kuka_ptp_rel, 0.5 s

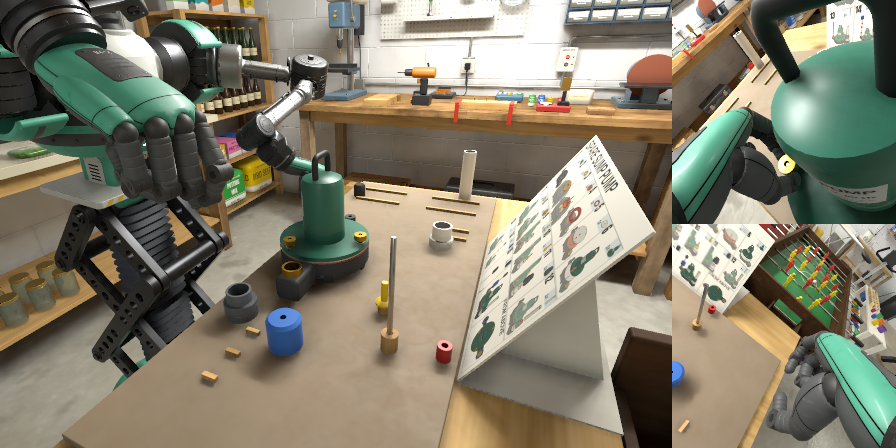R joints 86 73 -63 100 78 -75 22, 536 -360 1123, 0 1 -100, 100 7 0, 14, tips 18 26 107, 17 68 108, 7 43 74, -10 41 66, -22 39 60. L joints 86 34 -103 119 43 -106 142, 437 114 911, 17 -2 -98, -59 -80 -9, 21, tips 15 -25 124, 24 -62 125, 7 -61 126, -10 -40 66, -22 -39 60. Torso joints 290. Base. Camera 793 -582 1254, -38 82 -43, 91 41 -3

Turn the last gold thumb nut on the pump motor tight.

R: PTP_REL {A1 -0.08, A2 -0.10, A3 -0.04, A4 -0.39, A5 0.07, A6 0.14, A7 -0.27}
R: GRIP(14.3)
L: PTP_REL {A1 10.08, A2 23.75, A3 -11.72, A4 8.73, A5 -9.54, A6 51.99, A7 -51.08}
L: GRIP(26.2)
L: SET_thumb({thumb_x 0.0, thumb_y -0.9, thumb_z 0.5})
L: SET_index({index_x 0.3, index_y -9.0, index_z 0.4})
L: SET_middle({middle_x 0.0, middle_y -5.2, middle_z 1.3})
